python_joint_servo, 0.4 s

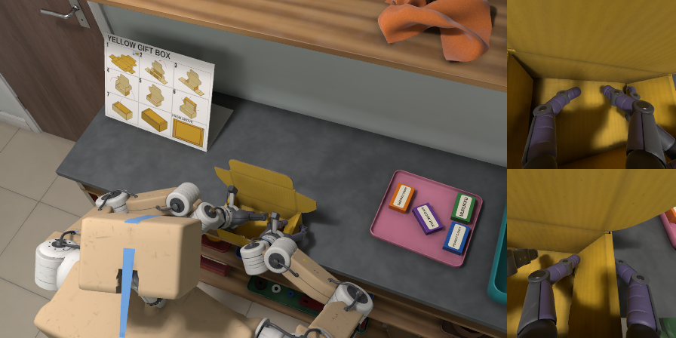R joints 47 13 -72 105 -45 -97 -159, 459 -86 29, 79 -8 -61, 1 -99 14, 34, tips 0 -26 146, 0 25 146. L joints 53 17 -66 104 -58 -62 -128, 457 25 26, 60 -33 -73, 0 -92 40, 33, tips 0 25 146, 0 -24 146. Torso joints 414. Base. Camera -177 -414 1397, 47 31 -83, 40 -91 -11
right.servo_j([0.821, 0.224, -1.256, 1.840, -0.788, -1.697, -2.775])
right.gripper.move(0.034)
right.move_thumb(0.000, -0.026, 0.146)
right.move_index(0.000, 0.025, 0.146)
left.servo_j([0.925, 0.293, -1.153, 1.816, -1.008, -1.080, -2.239])
left.gripper.move(0.033)
left.move_thumb(0.000, 0.025, 0.146)
left.move_index(0.000, -0.024, 0.146)
torso.move(0.414)
base.move(0.000, 0.000, 0.000)

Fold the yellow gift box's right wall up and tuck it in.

right.servo_j([0.835, 0.271, -1.252, 1.860, -0.786, -1.637, -2.741])
right.gripper.move(0.000)
right.move_thumb(0.000, 0.007, 0.131)
right.move_index(0.000, -0.023, 0.119)
left.servo_j([0.920, 0.307, -1.173, 1.806, -0.962, -1.064, -2.269])
left.gripper.move(0.065)
left.move_index(0.000, -0.056, 0.149)
